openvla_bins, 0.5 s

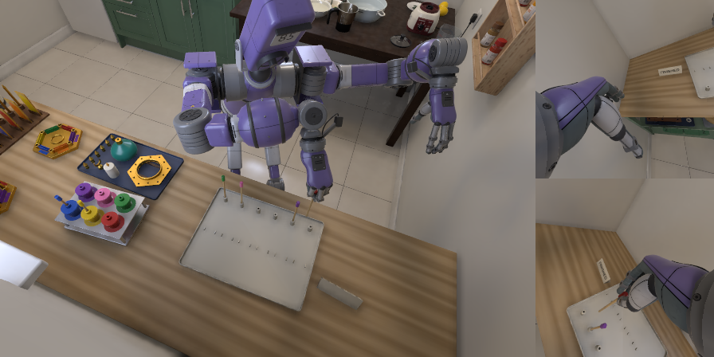R 134 36 791, -6 56 83, 24 81 -53, 4, tips 15 36 124, 24 55 126, 7 57 125, -10 40 63. L 454 -129 831, -5 56 82, -15 -82 55, 96, tips 15 12 123, 21 -106 124, 4 -106 125, -13 -107 122. Base. Camera 944, 5 -56 -83

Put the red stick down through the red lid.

36 140 103 128 128 128 0 128 128 128 128 128 128 128 128 128 128 128 128 128 128 128 128 128 128 255 128 128 128 128 128 128 128 128 128 128 128 128 128 128 128
